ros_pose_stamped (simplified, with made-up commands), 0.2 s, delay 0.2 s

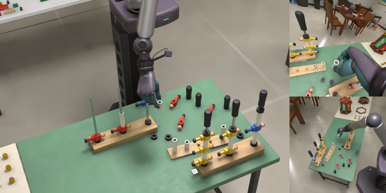R 622 -177 245, 22 27 -94, 78 -62 0, 5, tips 15 34 124, 15 62 125, 7 45 63, -10 42 56, -22 42 51. Base. Camera 1781 -709 1464, -68 28 -68, 41 91 -4
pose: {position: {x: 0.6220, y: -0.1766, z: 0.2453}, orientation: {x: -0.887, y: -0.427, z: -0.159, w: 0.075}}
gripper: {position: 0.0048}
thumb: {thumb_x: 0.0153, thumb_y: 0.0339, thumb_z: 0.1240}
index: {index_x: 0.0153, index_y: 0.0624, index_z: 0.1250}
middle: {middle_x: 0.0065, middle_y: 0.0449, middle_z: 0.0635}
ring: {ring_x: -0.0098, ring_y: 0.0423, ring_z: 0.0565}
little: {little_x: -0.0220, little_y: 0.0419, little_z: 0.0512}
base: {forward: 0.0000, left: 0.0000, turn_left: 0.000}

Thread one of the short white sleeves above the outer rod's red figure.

pose: {position: {x: 0.5660, y: -0.2868, z: 0.3233}, orientation: {x: -0.904, y: -0.391, z: -0.159, w: 0.072}}
gripper: {position: 0.0000}
thumb: {thumb_x: 0.0162, thumb_y: 0.0409, thumb_z: 0.1219}
index: {index_x: 0.0163, index_y: 0.0555, index_z: 0.1230}
middle: {middle_x: 0.0065, middle_y: 0.0450, middle_z: 0.0635}
ring: {ring_x: -0.0099, ring_y: 0.0419, ring_z: 0.0567}
little: {little_x: -0.0214, little_y: 0.0411, little_z: 0.0518}
base: {forward: 0.0001, left: -0.0001, turn_left: 0.000}
